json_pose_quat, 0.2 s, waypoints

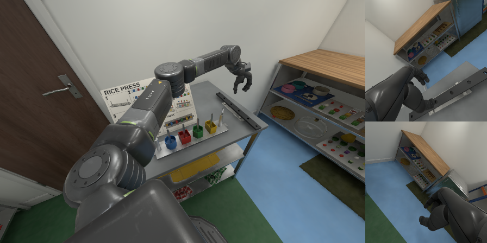R 474 -371 323, 0 0 -100, 100 0 0, 12, tips 14 28 125, 15 66 126, 6 43 74, -10 41 66, -22 39 60. L 706 337 147, 0 0 -100, -94 34 0, 44, tips 15 -17 124, 24 -76 125, 6 -77 125, -10 -40 66, -22 -39 59. Base. Head 50 41. Camera 97 64 520, 42 58 -70, 76 -64 -8
{"right": {"position": [0.474, -0.371, 0.323], "rotation": [0.001, 0.707, 0.707, 0.003], "gripper": 0.012, "thumb": [0.014, 0.028, 0.125], "index": [0.015, 0.066, 0.126], "middle": [0.006, 0.043, 0.074], "ring": [-0.010, 0.041, 0.066], "little": [-0.022, 0.039, 0.060]}, "left": {"position": [0.706, 0.337, 0.147], "rotation": [0.000, 0.576, -0.818, -0.001], "gripper": 0.044, "thumb": [0.015, -0.017, 0.124], "index": [0.024, -0.076, 0.125], "middle": [0.006, -0.077, 0.125], "ring": [-0.010, -0.040, 0.066], "little": [-0.022, -0.039, 0.059]}, "base": [0.000, 0.000, 0.000], "head": [0.874, 0.712]}

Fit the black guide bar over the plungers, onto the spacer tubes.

{"right": {"position": [0.474, -0.370, 0.323], "thumb": [0.015, 0.028, 0.125], "little": [-0.021, 0.039, 0.059]}, "left": {"position": [0.702, 0.337, 0.057], "rotation": [0.001, 0.576, -0.818, 0.000], "gripper": 0.045, "little": [-0.021, -0.039, 0.059]}, "head": [0.872, 0.712]}
